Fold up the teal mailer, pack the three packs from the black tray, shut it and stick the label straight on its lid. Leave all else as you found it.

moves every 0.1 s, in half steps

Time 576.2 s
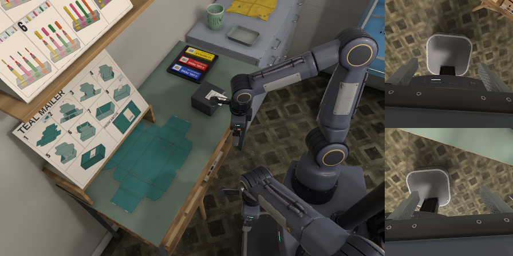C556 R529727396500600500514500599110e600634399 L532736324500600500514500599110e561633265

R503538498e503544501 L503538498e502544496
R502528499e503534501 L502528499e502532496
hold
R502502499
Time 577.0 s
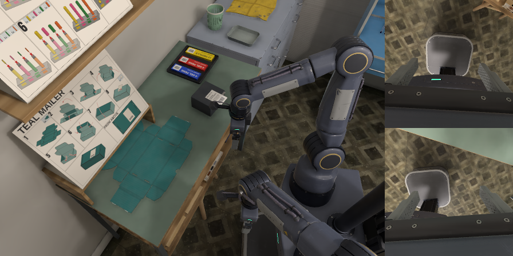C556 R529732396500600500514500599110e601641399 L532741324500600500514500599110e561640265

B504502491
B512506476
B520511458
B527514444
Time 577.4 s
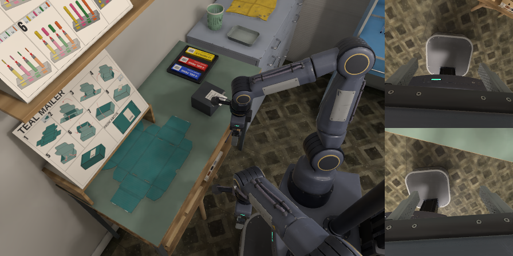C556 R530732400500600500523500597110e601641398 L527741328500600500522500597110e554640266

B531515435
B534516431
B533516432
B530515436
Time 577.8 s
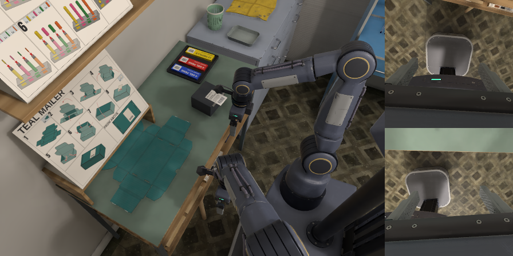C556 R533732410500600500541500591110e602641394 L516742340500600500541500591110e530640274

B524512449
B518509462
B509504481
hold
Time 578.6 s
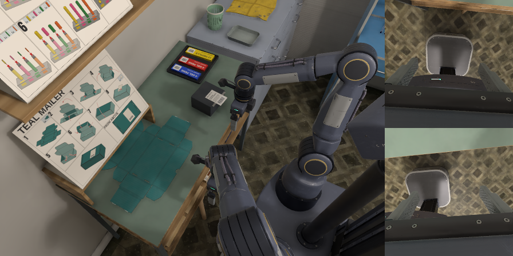C556 R535732415500600500549500587110e603641392 L512741346500600500549500587110e518640281

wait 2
E501502
E505508
E508513
E508513
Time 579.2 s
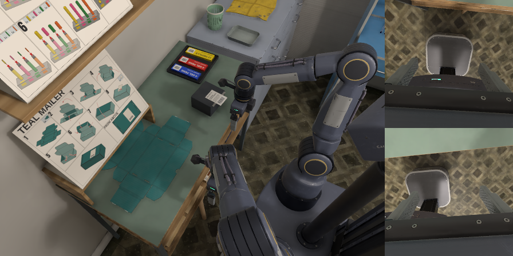C556 R535732415500600500549500587110e603641392 L512741346500600500549500587110e518640281

hold
hold
hold
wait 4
L501502496
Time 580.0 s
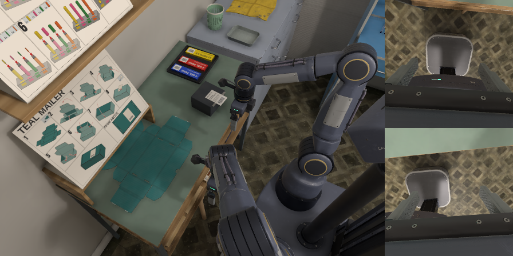C556 R535732415500600500549500587110e603641392 L512741346500600500549500587110e518640281

L499510492496502502500
L499520483489502504500e480508517
L498532477482504506500e465514528
L496542471479506506500e455522535
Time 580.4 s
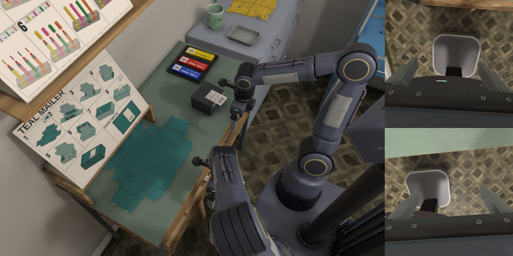C556 R535732415500600500549500587110e603641392 L511747343497600491551509586110e514642284

L494550466476508506500e444530539
L493552465478508508500e431540538
L493554471482510509500e421550535
L494552479488512508500e413562529
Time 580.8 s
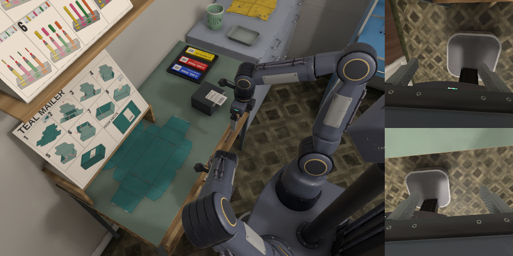C556 R535732415500600500549500587110e603641392 L510758337491597477555524580110e501649292

L495548490496510507500e409574517
L496540505505508507500e410580505
L497532516515504504500e414584493
L495522527523500504500e422586484
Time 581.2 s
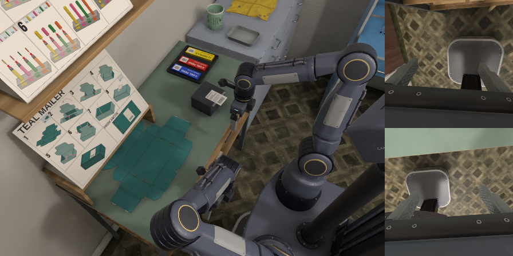C556 R535732415500600500549500587110e603641392 L509766339486597483558522578110e482666294

L494514532526494504500e430586477
L493506536529490503500e440586472
L492498535530490502500e454576471
L491492529526490501500e466560472
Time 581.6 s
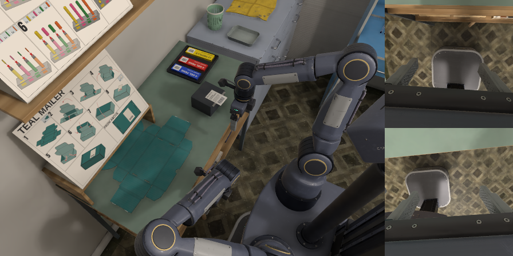C556 R535732415500600500549500587110e603641392 L507767345485599499553509584110e469683288

L492492522518490500500e477544481
L494496513513492500500e486530486
Le495512496
L500498500
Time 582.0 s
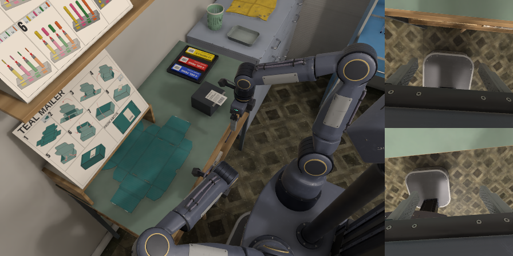C556 R535732415500600500549500587110e603641392 L506766349485599508549500587110e466689285

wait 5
L503498497
hold
hold
hold
hold
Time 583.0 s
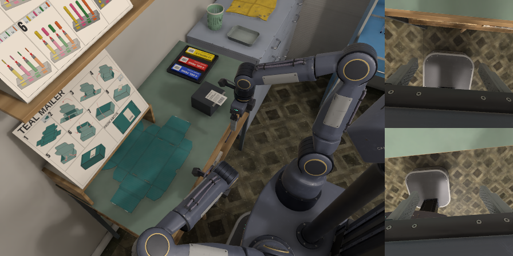C556 R535732415500600500549500587110e603641392 L506766348485599508549500587110e466689285

R497498500501496498500
R488498505504488498500
R475498511507478495500
R466500516509468492500
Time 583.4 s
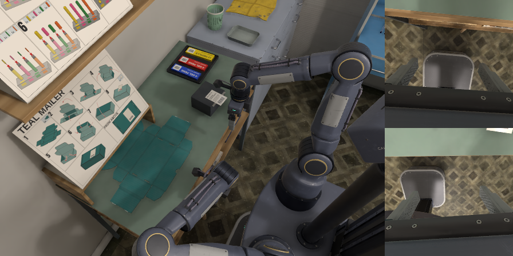C556 R531731416503600503539496592110e600641393 L506766348485599508549500587110e466689285

R452500520511458491500e444508526
R438502521512448489500e433514535
R427506522510442488500e425522542
R416512518509438486500e418530544
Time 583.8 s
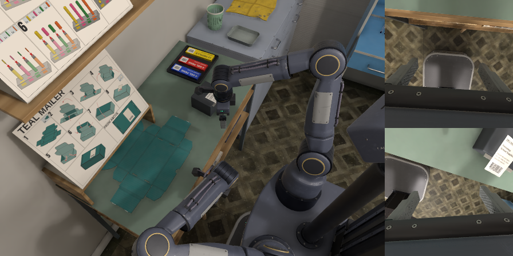C556 R518733421508599512501488599110e586644399 L506766348485599508549500587110e466689285

R412516517506436490500e417540548
R406522515503432490500e418550554
R405528514499434492500e421560559
R403534512497438495500e424572562
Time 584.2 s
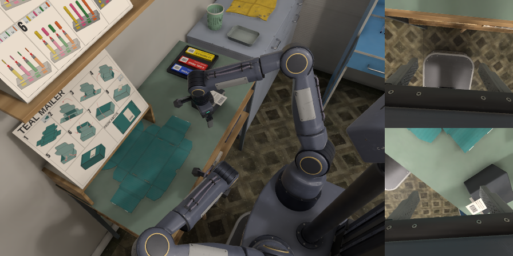C556 R498738425509598517455488588110e569654411 L506766348485598508549500587110e466689285

R409536515494442498500e433582561
R416540518491446498500e440590559
R428542523489454501500e449592557
R441544526487462502500e462590551
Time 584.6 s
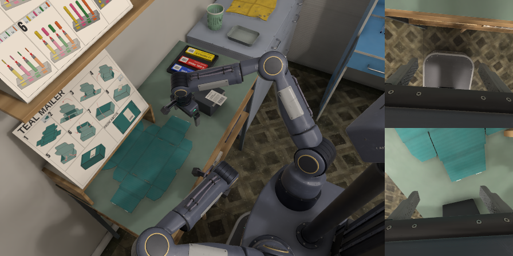C556 R481746429504599512426495567110e557671423 L506766348485598508549500587110e466689285

R454544529487468502500e473590545
R466544531489474504500e478586539
R476542532489480504500e486578532
R484536528490484502500e491566523
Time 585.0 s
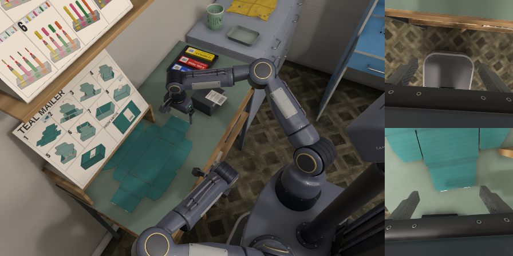C556 R474755436501600504415499553110e552689431 L506766348485599508549500587110e466689285

R492530522492488501500e493554518
R497522516493494502500e495538512
R498510509e498520506
hold
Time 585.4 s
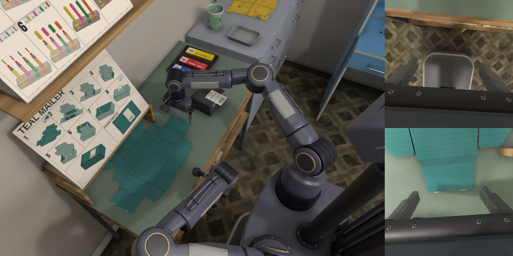C556 R473760439500600500413500549110e552697434 L506766348485599508549500587110e466689285

R501498498
hold
hold
R501498498500498500500
hold
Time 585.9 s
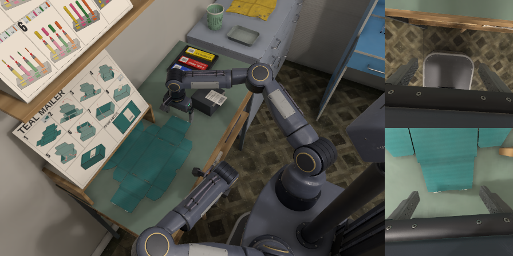C556 R473760439500600500413500549110e552697434 L506766348485599508549500587110e466689285

R501512498
R500534500
R500544500
R501540498500498500500
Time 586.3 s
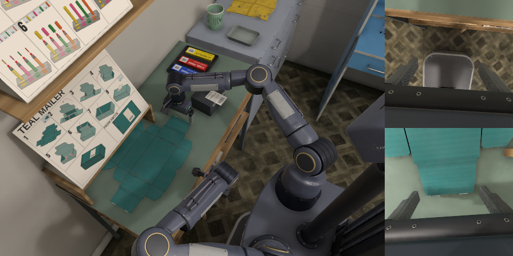C556 R473766440500600500413500549110e551700435 L506766348485599508549500587110e466689285

R501528498
R501524498
R501516498
hold
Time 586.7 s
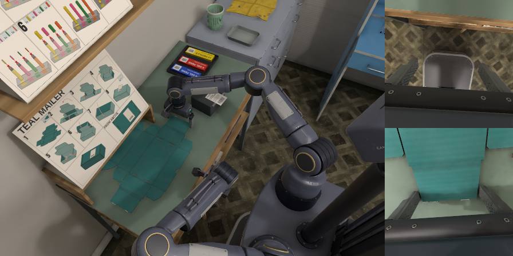C556 R473770440500600500412500548110e551702435 L506766348485599508549500587110e466689285

R501506498500500500484
hold
hold
R503506497500500500500
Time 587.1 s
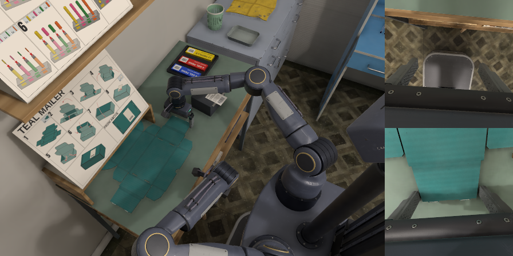C556 R473770440500600500412500548103e551702435 L506766348485599508549500587110e466689285

hold
R501506498
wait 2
R528502482e525496514
R554498464e549484523
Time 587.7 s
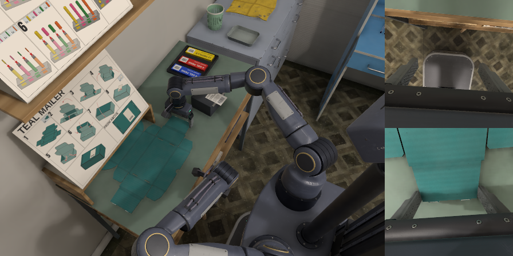C556 R474770439500600500412500548102e552701436 L506766348485599508549500587110e466689285

R573498454e560474525
R575498451e557472519
R574498453e555472515
R571498453e553474511
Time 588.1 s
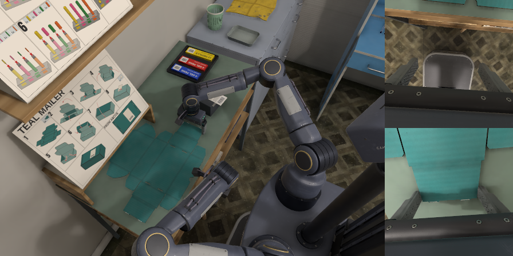C556 R489770429500600500412500548102e565695440 L506766348485599508549500587110e466689285

R567498458e546476508
R563498459e543478505
R553498466e534480503
R540498474500500500510e523488501
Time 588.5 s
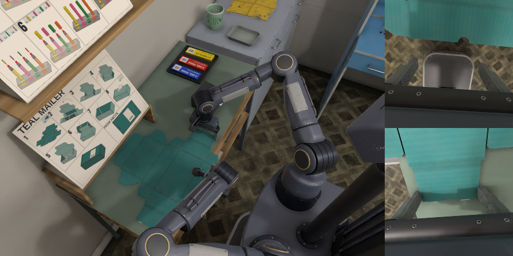C556 R502770421500600500412500548102e574690441 L506766348485599508549500587110e466689285

R521498484
hold
hold
hold
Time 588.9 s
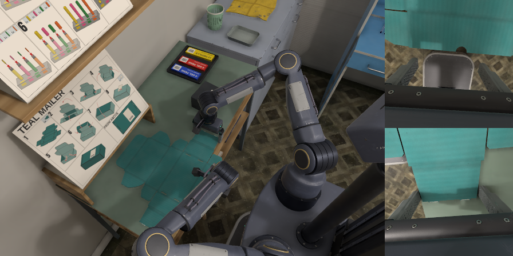C556 R504770419500600500413500548110e576689441 L506766348485599508549500587110e466689285

hold
R500494497
R485472487
R465452476
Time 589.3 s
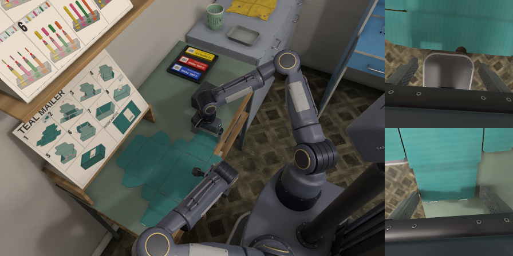C556 R502767418500600500412500548110e575688441 L506766349485599508549500587110e466689285

R441460461
R425482449
R417498443e407528474
R416500442500500500500
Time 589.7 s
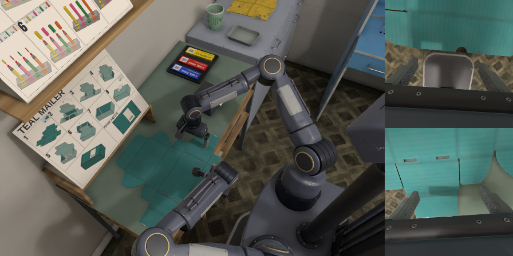C556 R486763408500600500412500548110e561689436 L506766348485599508549500587110e466689285

R417500443
R420500446
R434510454
R452522467
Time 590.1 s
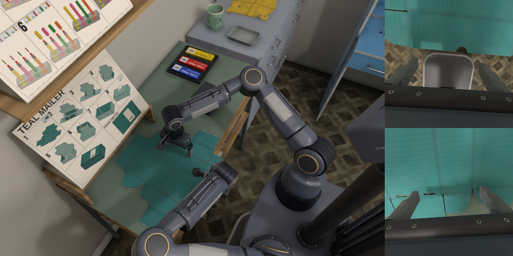C556 R471765398501600500413500548110e544693428 L506766348485599508549500587110e466689285

R476528482
R492530494e486526498
R500526500
R503522500
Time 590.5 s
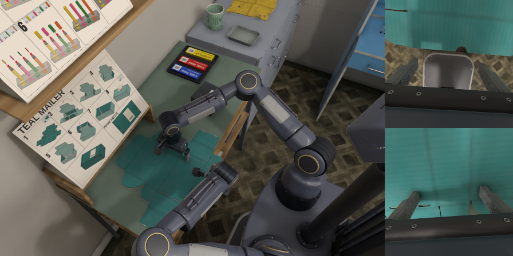C556 R469770396500600500413500548110e540698426 L506766348485598508549500587110e466689285

hold
hold
hold
hold
R503518500 L497522500505502510470
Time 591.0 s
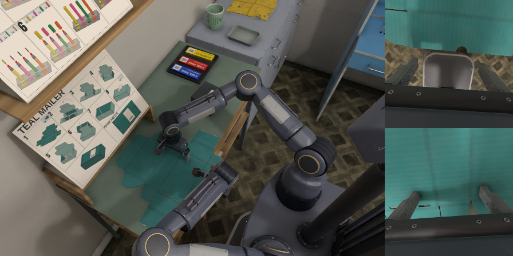C556 R469770396500600500413500548110e540698426 L506766348484598509549500587110e466689285

R503520500 L492546504510502519500
L486552507515500526500e496522536
L482542509517500530500
L481528510518500534500
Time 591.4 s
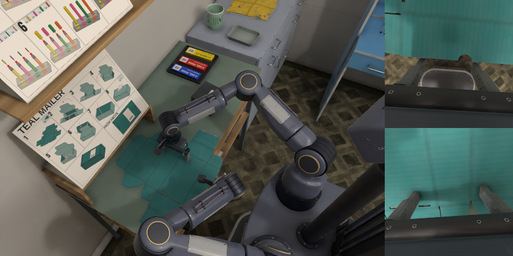C556 R469770396500600500413500548110e540698426 L502776350466592519549500587080e466692292

L481514510518500534500
L481498510516500527500
L485484508512500520500
L489470507507500511500
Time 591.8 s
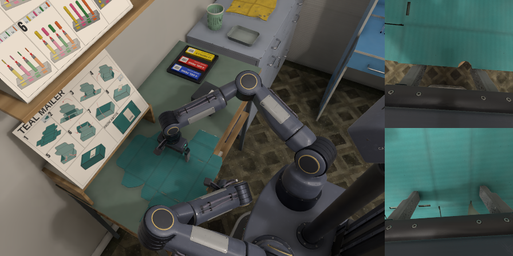C556 R469770396500600500413500548110e540698426 L499776352451582528549500587080e467693300

L489458507
L481452510
L476450513
L468452520e505472460
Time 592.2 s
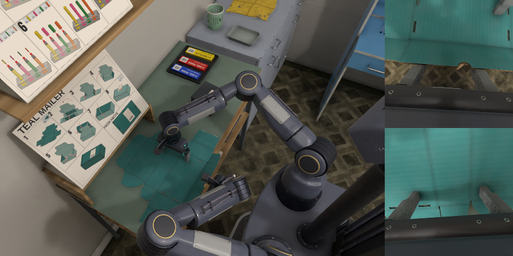C556 R469770397500600500413500549110e540698426 L496766353450582529550500587080e469686295

L463458521
L462466523
L461474522
L458484522
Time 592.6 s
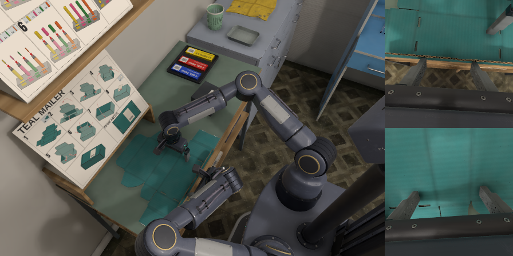C556 R469770397500600500413500549110e540698426 L489761358451582528550500587080e470682288

L458494522
L459502520
R503520500 L463508519
L470510517e492518501
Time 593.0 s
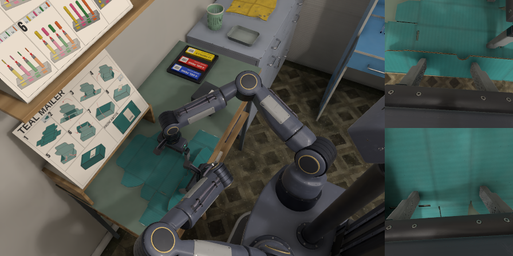C556 R469770397500600500413500549110e540698426 L481761362451582529550500587080e469683286

L477512512e492522504
L486514507
L489514504
L492512504
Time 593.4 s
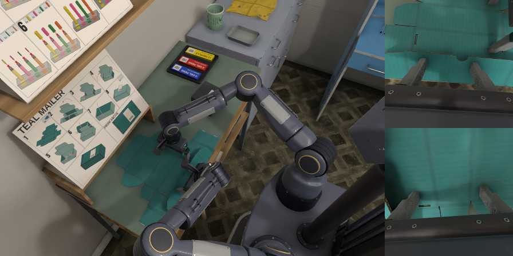C556 R469770397500600500413500549110e540698426 L480763363450582529550500587080e468686287

hold
L493510502
hold
hold
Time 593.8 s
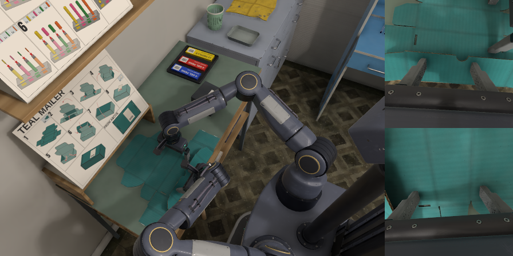C556 R469770397500600500413500549110e540698426 L479763363450581529550500587080e468686287

hold
hold
hold
hold
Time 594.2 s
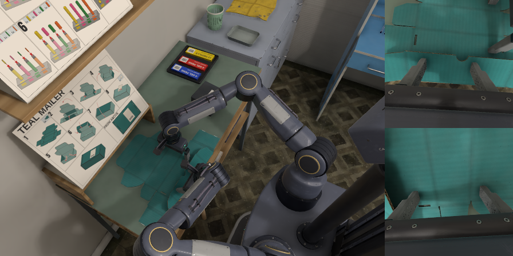C556 R469770397500600500413500549110e540698426 L479763363450582529550500587080e468686287

hold
hold
L507478495
L512454492498500499500
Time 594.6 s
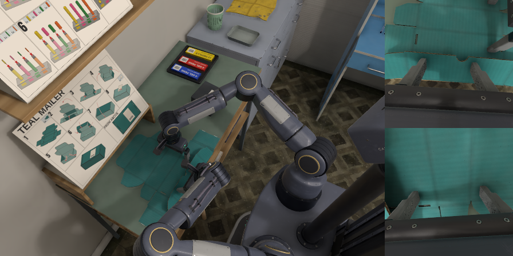C556 R468770397500600500413500549110e540698426 L480761363450582529550500587080e468685286

L500446500497500495500
R503514500 L482454509495500490500
R498484506500502500500 L473460514495500488500
R490452515497510500500 L474466515493500486500
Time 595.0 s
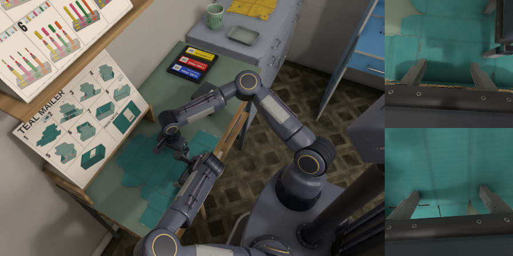C556 R468768398500600500414500551110e540697426 L476752365456586526550500587080e470679282

R474448531493520502500 L484488510493500486500e494510498
R464470543492528504500 L495516503493500489500e486524507
R457492550490532505500 L500548500495500493500e484532513
R456498552490534505500 L501566498e483536517
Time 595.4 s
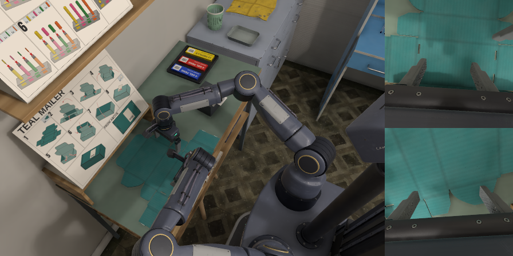C556 R460762407497600494426502567110e539697425 L475757366462590522550500587080e469683283

R459510549490532502500 L504568498e483538514
R464518543492528504500 L504558498
R478516526496516502500 L504544498
R494504510499506502500 L504532498
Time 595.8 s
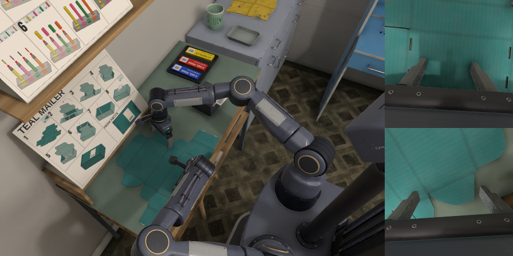C556 R454765414495599489437505578110e536702423 L475768366462590522550500587080e466689286

L503524497
L501522498
hold
hold
